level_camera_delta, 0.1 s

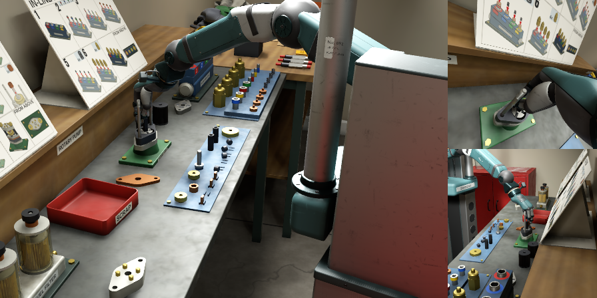R -204 564 1381, -19 98 -9, -53 -2 85, 0, tips 16 39 124, 17 55 125, 6 45 62. Base. Camera 1472, 1 42 91, 100 -3 0

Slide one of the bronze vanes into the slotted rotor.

R500509500501500500500t501511496i502489496m500500500 B500500500
